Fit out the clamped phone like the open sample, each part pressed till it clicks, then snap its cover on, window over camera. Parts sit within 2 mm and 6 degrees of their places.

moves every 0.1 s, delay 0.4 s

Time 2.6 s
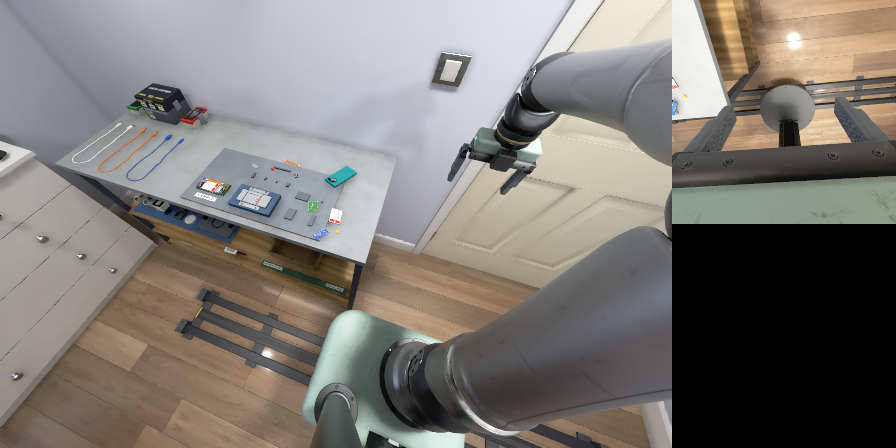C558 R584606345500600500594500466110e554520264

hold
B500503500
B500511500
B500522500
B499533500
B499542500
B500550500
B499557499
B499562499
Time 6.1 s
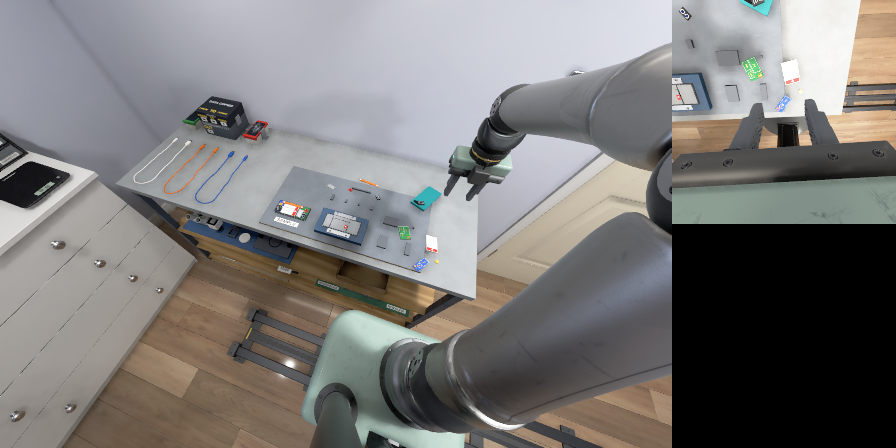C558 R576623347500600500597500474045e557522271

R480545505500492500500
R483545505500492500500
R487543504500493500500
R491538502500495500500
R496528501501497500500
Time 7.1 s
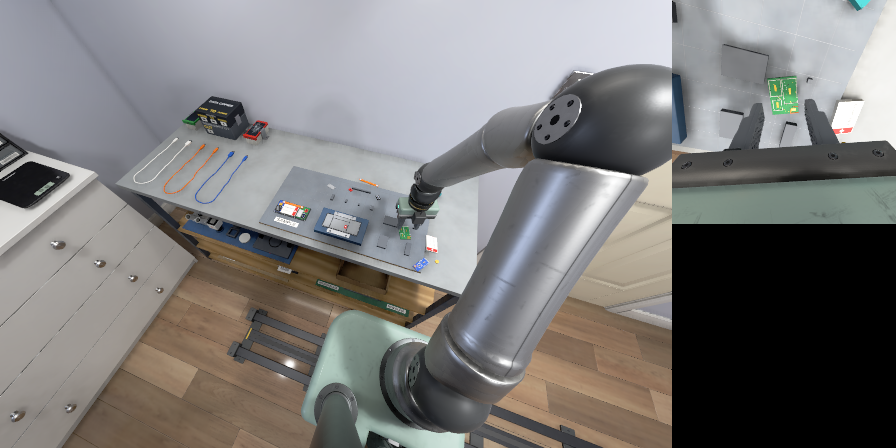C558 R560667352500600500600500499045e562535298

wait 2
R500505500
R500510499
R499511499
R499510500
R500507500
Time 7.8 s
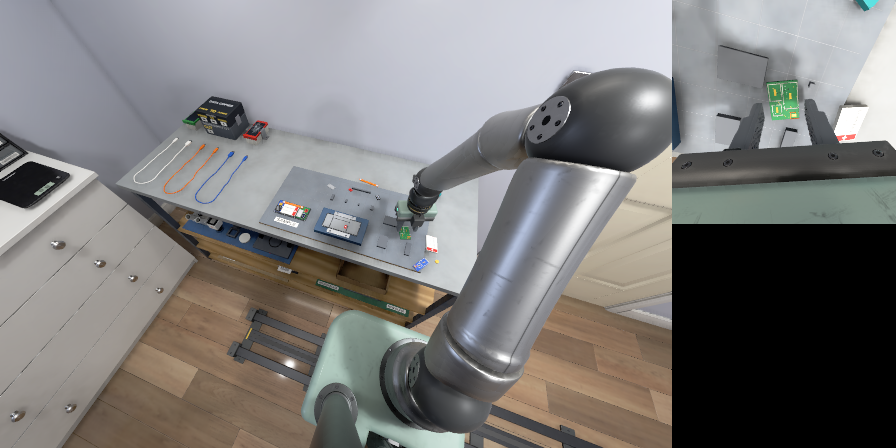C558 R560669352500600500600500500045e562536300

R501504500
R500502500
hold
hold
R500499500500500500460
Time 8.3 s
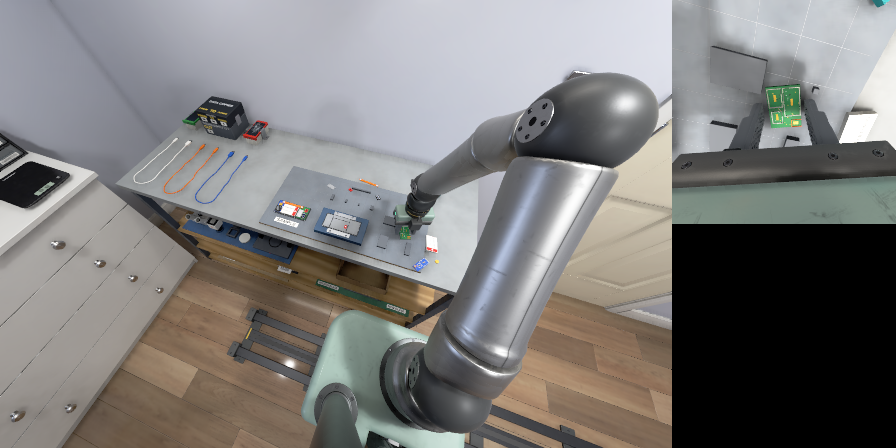C558 R560674351500600500600500500045e562539303

R500500500500500500460
R500500500500500500460
R500500500500500500490
R500500500500500500490
R500500500500500500490
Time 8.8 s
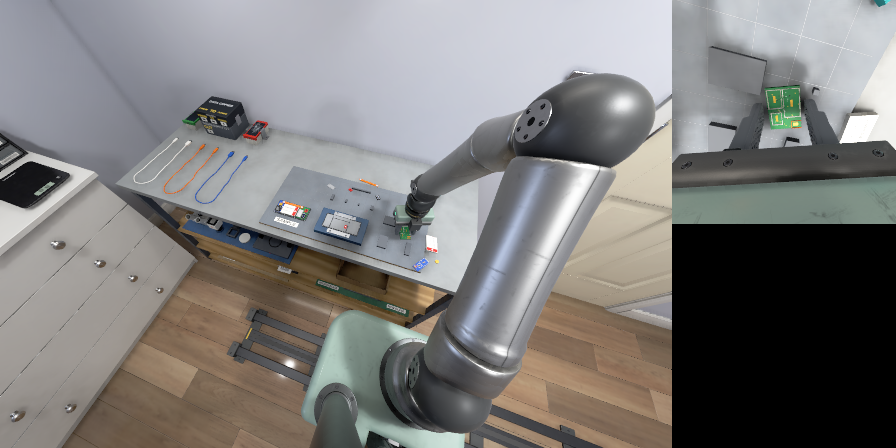C558 R560675351500600500600500500036e562539304

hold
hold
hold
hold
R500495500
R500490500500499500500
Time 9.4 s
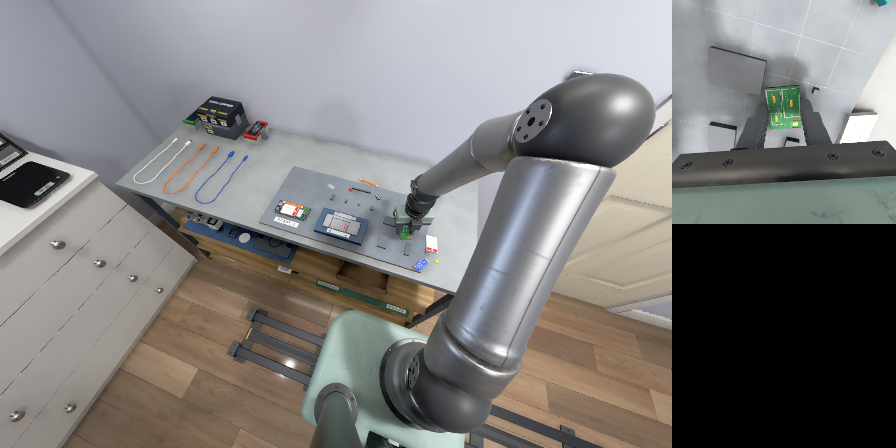C558 R560675351500600500600500500036e562539304

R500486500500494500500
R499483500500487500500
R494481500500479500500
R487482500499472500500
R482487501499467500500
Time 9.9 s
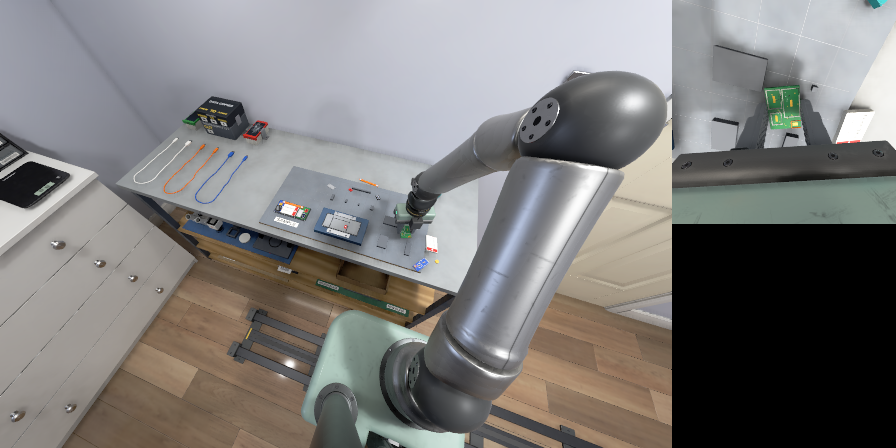C558 R559672351500600500600500502036e562538302

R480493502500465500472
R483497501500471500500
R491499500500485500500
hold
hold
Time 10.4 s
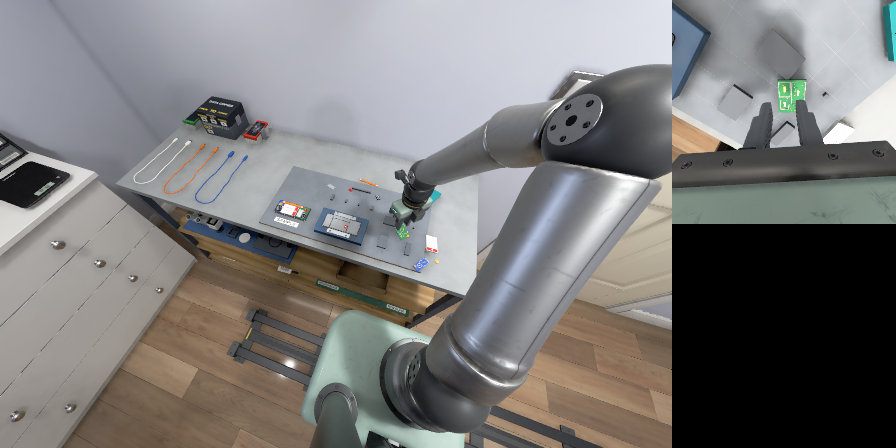C558 R553663352500600500587500549026e563534296

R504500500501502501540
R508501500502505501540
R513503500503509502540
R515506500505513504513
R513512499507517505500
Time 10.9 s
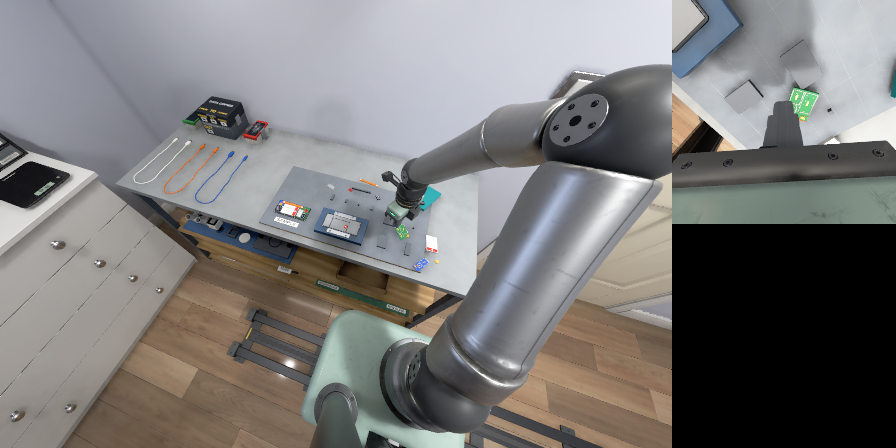C558 R550663352500600500576500565000e563534296

R508517499507517504500
R504517500506514503500
R502514500504509502500
R500510500502504501500
R499508500
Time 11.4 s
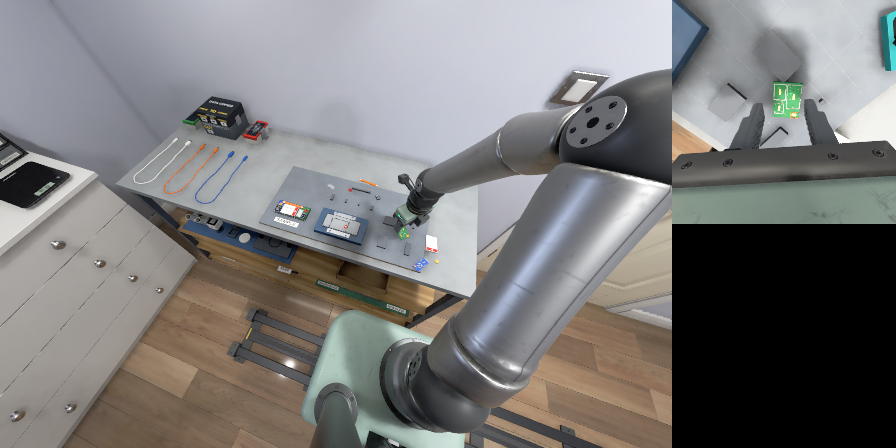C558 R557667352495599510589500546044e567534295

R500506500
R500504500
hold
R500500500500500500460
R500500500500500500460
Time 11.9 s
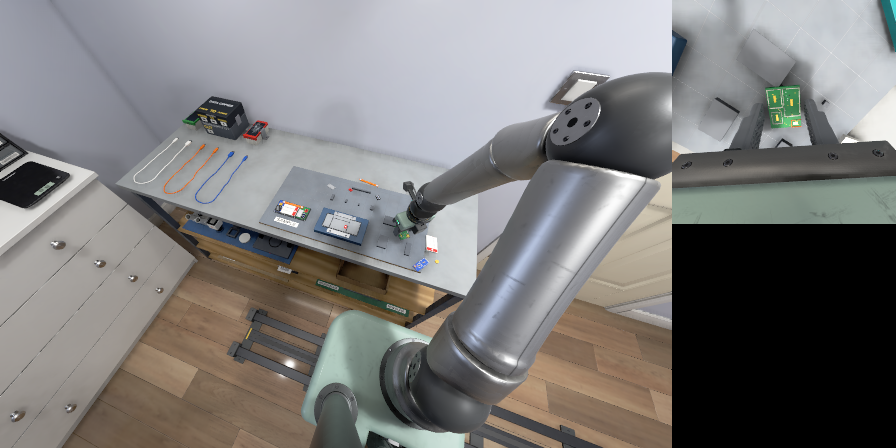C558 R557673352494599515593500536044e567536298

R500500500500500500465
hold
hold
hold
R500495500
R500490500500499500500
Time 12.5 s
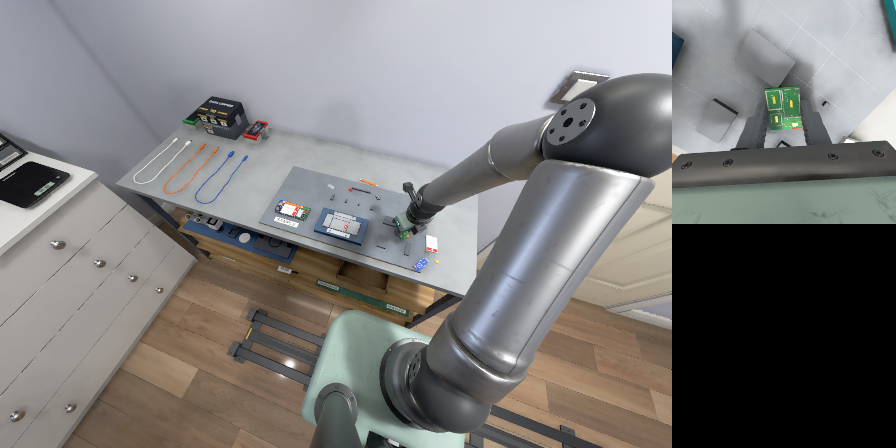C558 R557674352494599515593500536036e567537299

R500485499500494499500
R498483500499488499500
R491483501498480500500
R485484501498472500500
R481489501499468499500
R479494501499467498500
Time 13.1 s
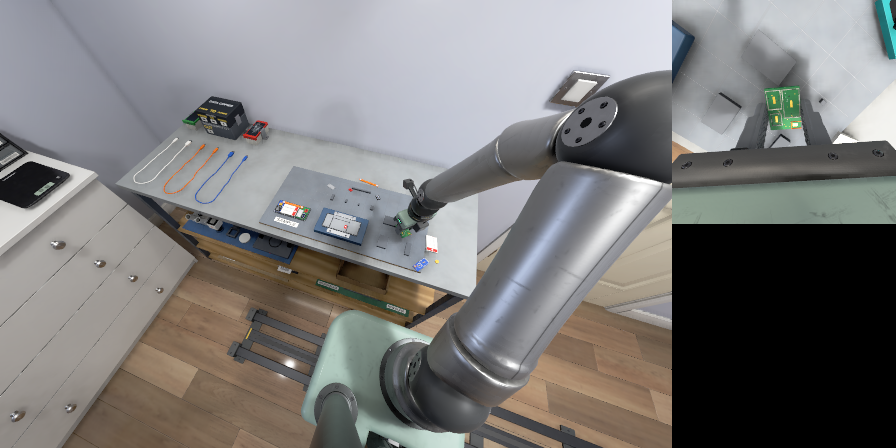C558 R557669352494599515591499542036e567535296

R479498502499467498500
R479499501499466498500
R479500501499466498500
R479500501499466498500
R480500501500466498500
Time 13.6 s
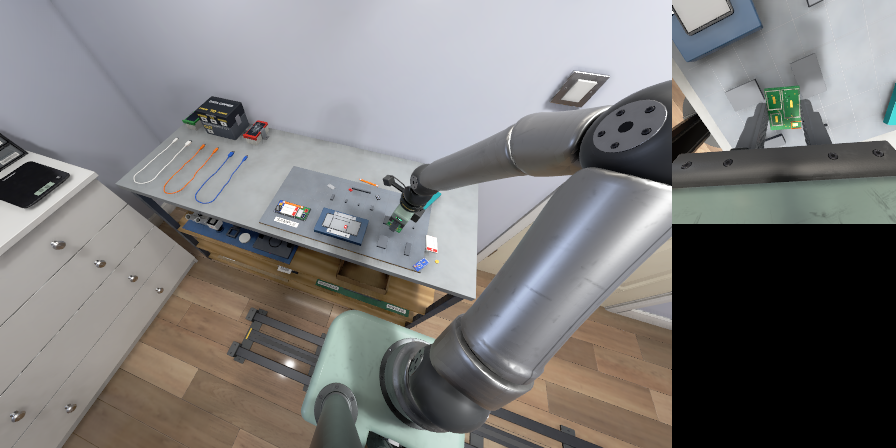C558 R548663352490599507555499584036e572534293

R481500501500466498500
R480500501500466498500
R480501501501466498500
R479500501501466498500
R479500501501466498500
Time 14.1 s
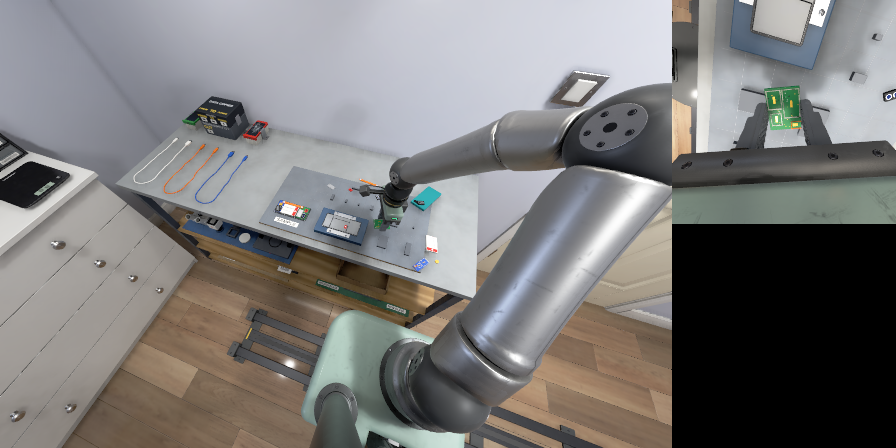C558 R537663353492600500492500600036e573539298

R478500501502467498500
R477501500502468499500
R477504501502470499500e498511513
R480506501501474499500
R487507501501482500500
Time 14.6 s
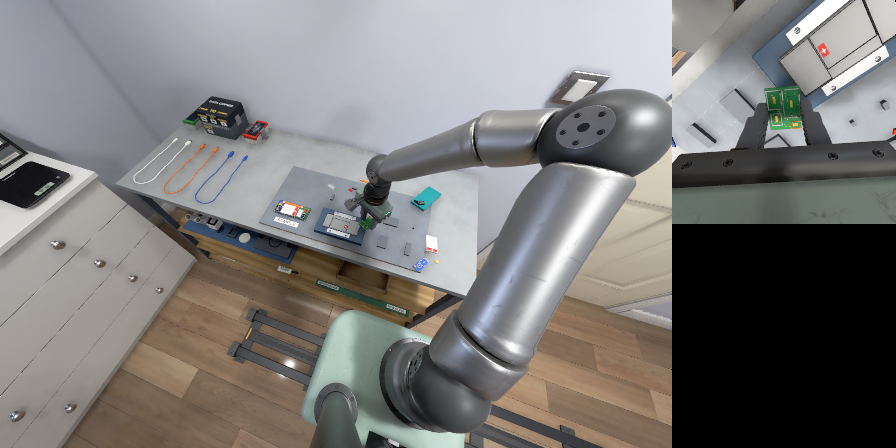C558 R525663353497600498433500574036e572543304

R493507500501489500500
R498505500501495500500
R499502500
R500500500500500500500
hold
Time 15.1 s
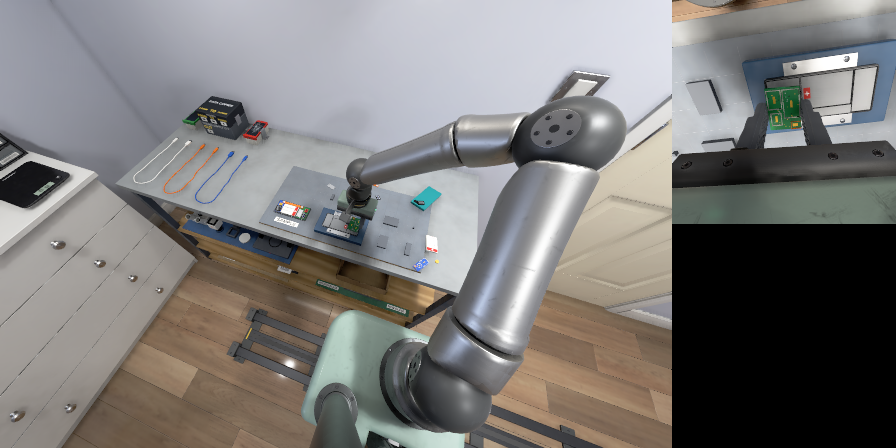C558 R515665354500600500407500536036e571548311

R500500500
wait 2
R500503499
R499505499
R499505500
R500505500
R501504500
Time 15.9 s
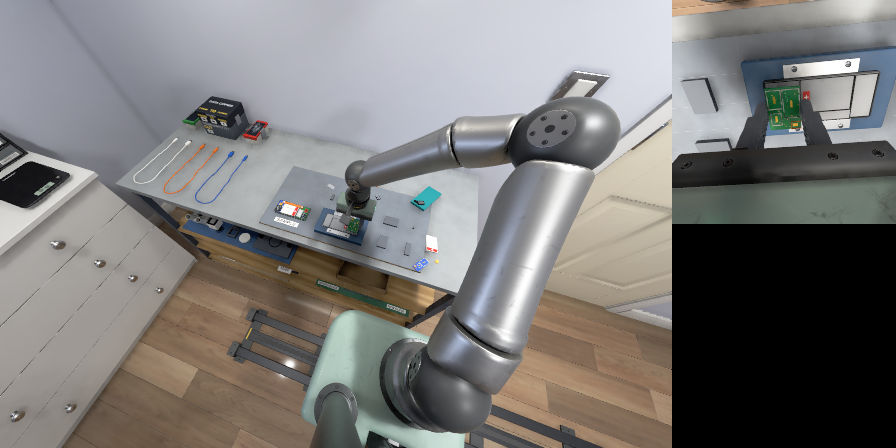C558 R515666354500600500406500533036e570549312

R500504500
R500504500
R500506500
R500507500
R500509499
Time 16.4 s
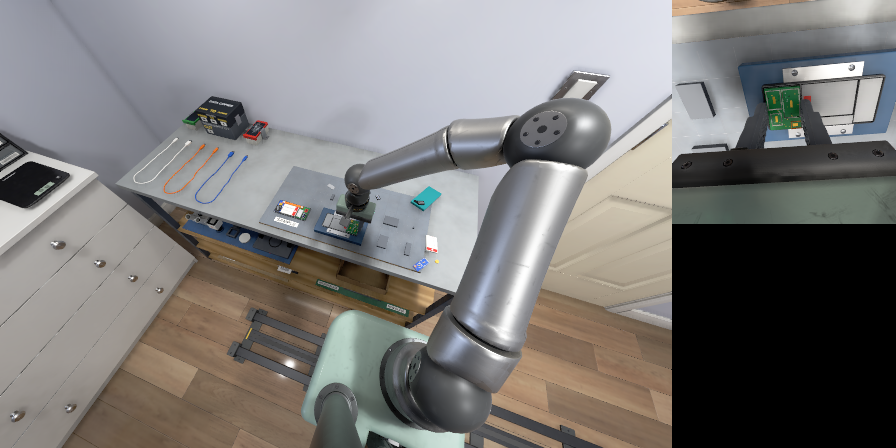C558 R515669353500600500406500533036e570550313

R500511499
R501512499
hold
hold
R500506500
R500501500499500500510
R500500500499500500505
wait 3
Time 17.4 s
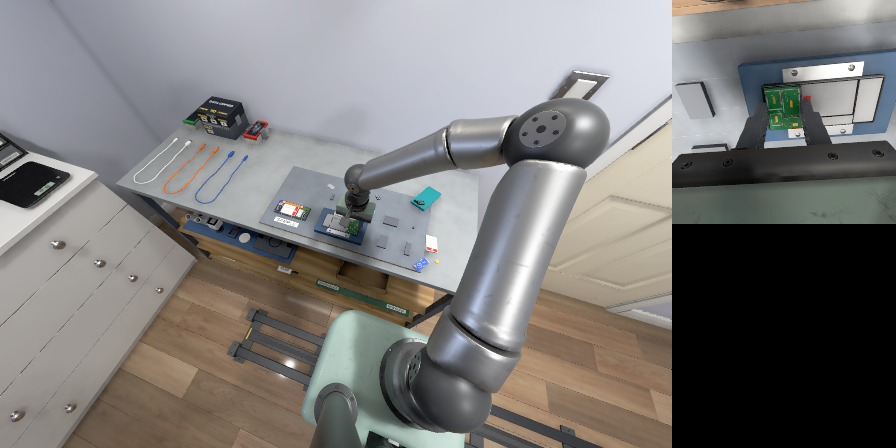C558 R515669353500600500406500533038e569550313

hold
hold
R500496500
R500493500
R500494500
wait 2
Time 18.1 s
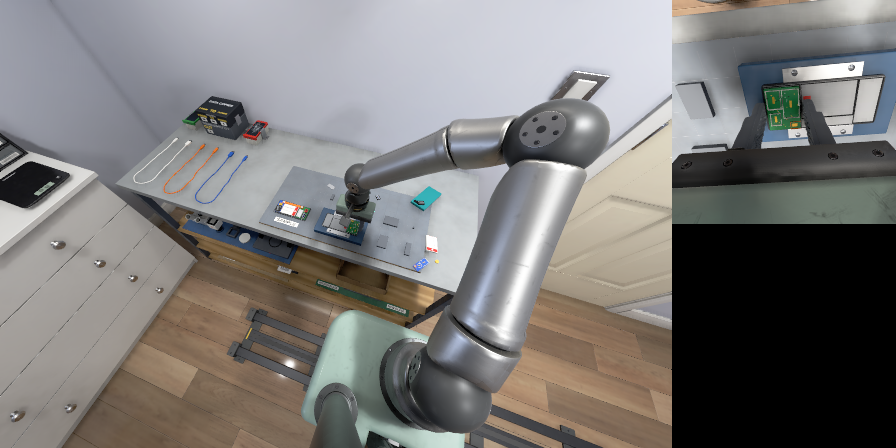C558 R515669353500600500406500533041e570550313

R500501500500500500460
hold
hold
hold
hold
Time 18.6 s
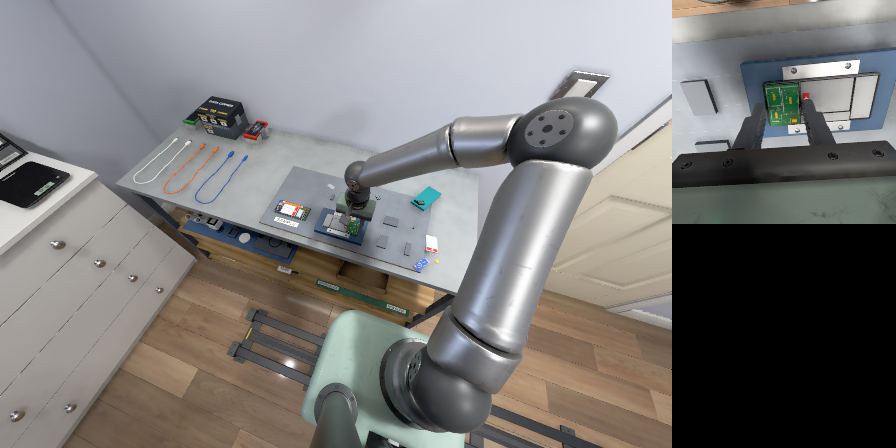C558 R515667353500600500406500533041e570549312

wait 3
R500502501
R500504501
R500505500
R501504499
R501505499
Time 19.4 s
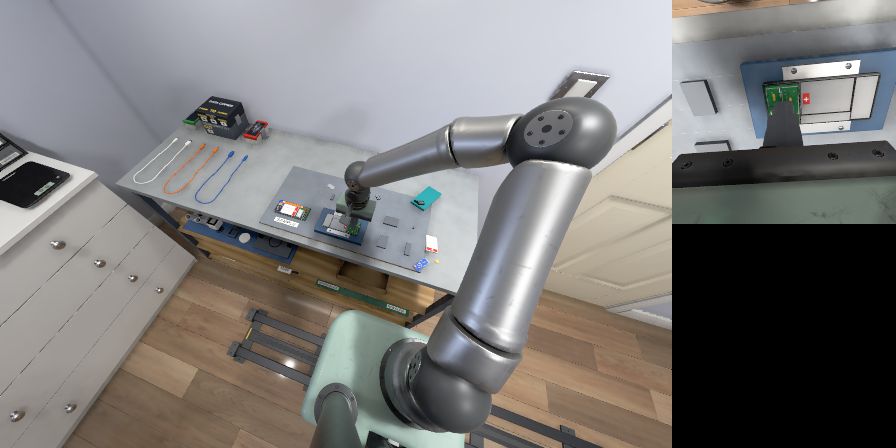C558 R515667353500600500406500533000e570549312

R501507499
R501509499
R501510499
R501512499
R501513499
hold
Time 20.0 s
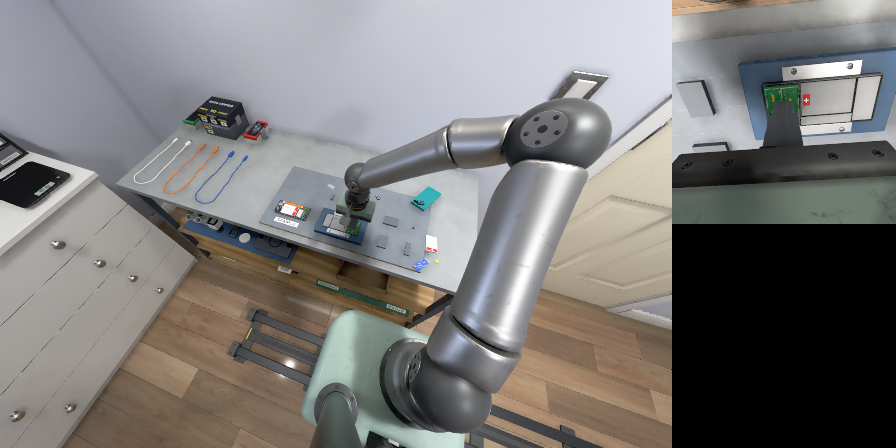C558 R515668354500600500406500533000e569550313

hold
R501506499
R501499499
R501494499
R501489499
R506488496500501500500
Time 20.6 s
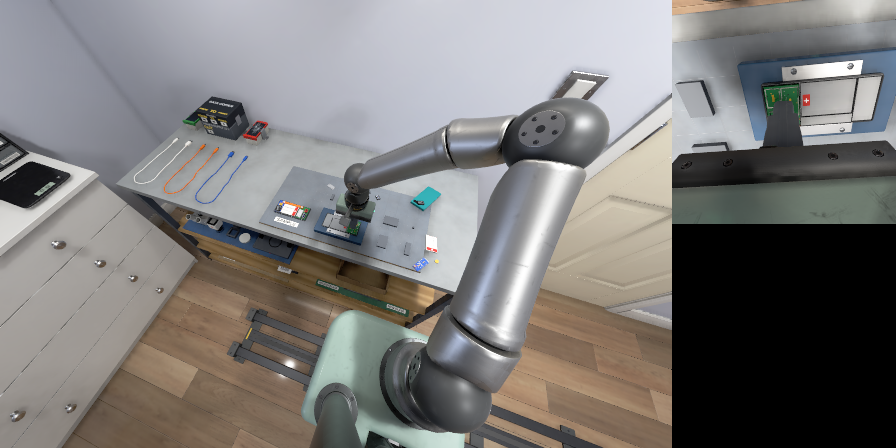C558 R515668354500600501406500533000e569550314

R515489492500503500500
R526493485500507500500
R534497479500510500531
R538499477500512500500
R539500477500514500500
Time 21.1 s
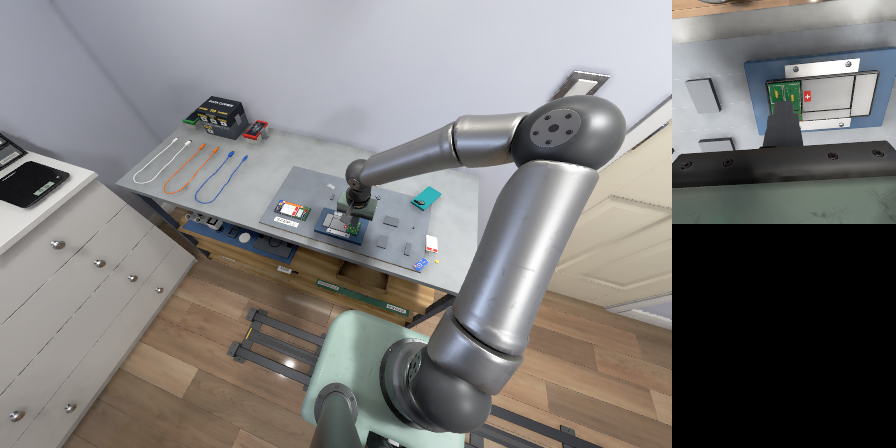C558 R516665353500600500406500534000e571547310

R539501477500515500500
R539500477500515500500
R539500477500515500500e511489473
R538500477499515500500e510490473
R539501477499514500500e507491474
